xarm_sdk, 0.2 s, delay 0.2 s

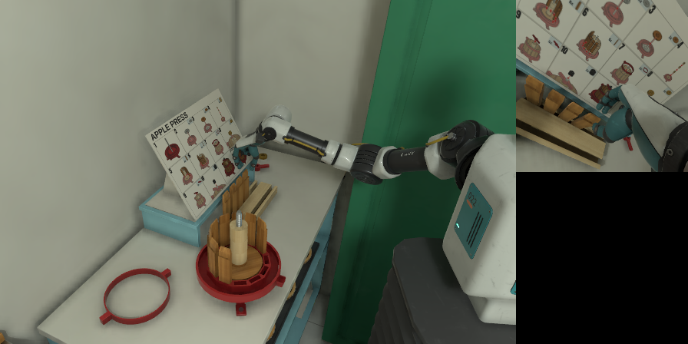R 524 -611 1011, -1 0 -100, 94 -35 -1, 26, tips 15 26 124, 23 68 125, 6 67 125, -10 40 66, -21 39 59. Base. Camera 432 523 1727, 4 -84 -55, -100 -7 3
arm.set_servo_cartesian([524.2, -611.5, 1011.1, -179.6, 0.0, 69.5])
arm.set_gripper_position(234)
arm.move_thumb(14.9, 26.0, 123.9)
arm.move_index(23.5, 67.6, 125.3)
arm.move_middle(6.2, 67.5, 125.1)
arm.move_ring(-10.0, 40.2, 66.1)
arm.move_little(-21.2, 38.9, 59.3)
base.move(0.0, 0.0, 0.0)

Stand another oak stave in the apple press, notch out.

arm.set_servo_cartesian([524.6, -613.8, 969.1, -179.5, 0.0, 69.5])
arm.set_gripper_position(237)
arm.move_thumb(15.0, 26.0, 123.9)
arm.move_middle(6.2, 68.3, 125.2)
arm.move_ring(-10.0, 40.2, 65.8)
arm.move_little(-20.5, 38.1, 58.6)
